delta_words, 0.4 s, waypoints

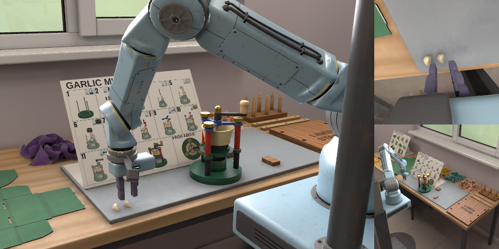R -145 443 896, 0 100 0, 82 0 57, 22. Base. Camera 1252, 0 29 96, 100 -1 0

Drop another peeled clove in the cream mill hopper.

R right 1 down 25 away 1 tipaway 0 B500500500
